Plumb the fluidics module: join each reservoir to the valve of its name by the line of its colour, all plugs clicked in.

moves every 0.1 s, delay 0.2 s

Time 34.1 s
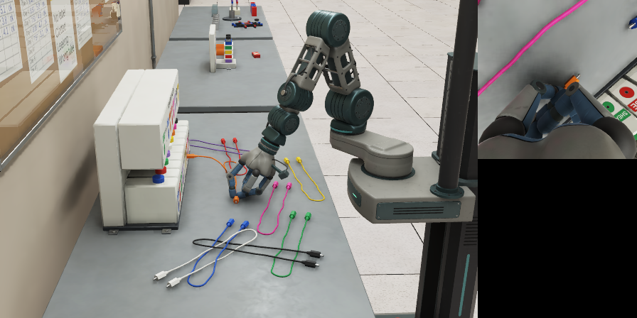C522 R499700667452587489412453508000t500506649i477500594m500520656r514500621e562581694

hold
hold
hold
R500496500
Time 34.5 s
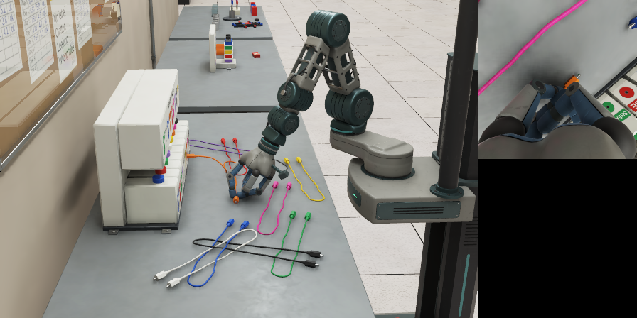C522 R499700667452587489412453508000t500505648i477500594m500520656r514500621e562581694

R500491501500501498500
R497486501499503495500
R495484501499506491500
R494483502499508488500
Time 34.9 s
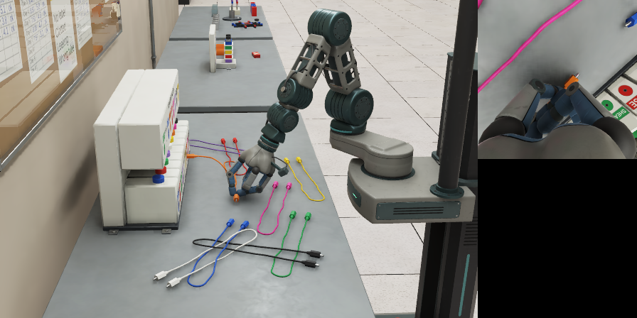C522 R499696668455589489411456510000t500505648i477500594m500521656r514500621e564580696

R494484502500509486500
R494485503500509486500
R493486502500509487500
R495488502501508489500
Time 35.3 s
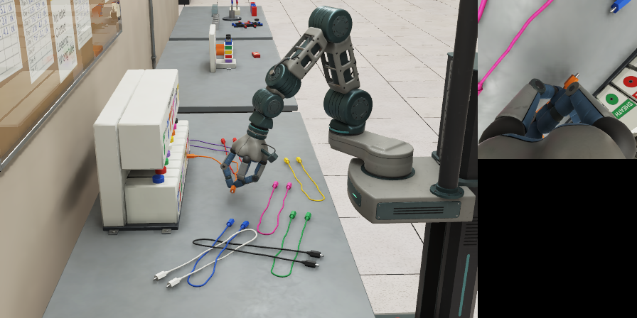C522 R497690669472596493406474522000t500505648i477500594m500521656r514500621e563579698

R497492501501505492500
R498496501
R499499501500501499500
hold
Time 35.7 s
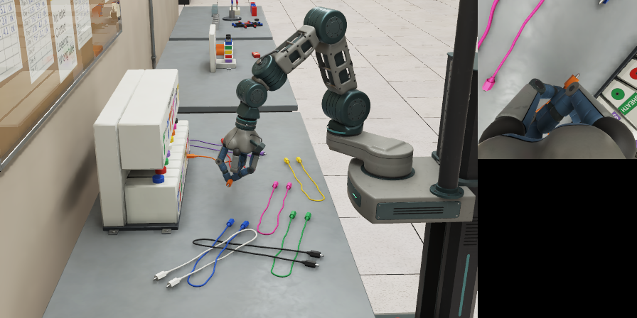C522 R495686670483598496406485529000t500505648i477500594m500521656r514500621e560580697

hold
hold
hold
hold
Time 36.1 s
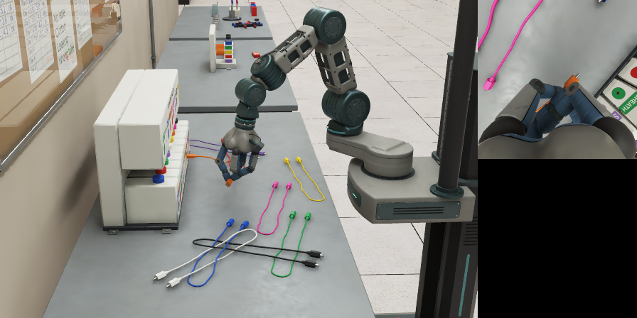C522 R495686670483598496406485530000t500505648i477500594m500521656r514500621e559580697

hold
hold
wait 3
R499497500500503500500r508500484
R496492500499507500500
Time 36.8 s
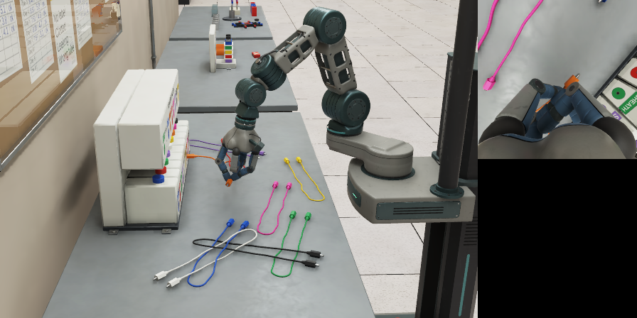C522 R495686670483598496406485530000t500505648i477500594m500521656r514500621e560580697

R492484501498514500500e503501504
R488477501497520500500
R484469502496527501500
R479462502495533501500
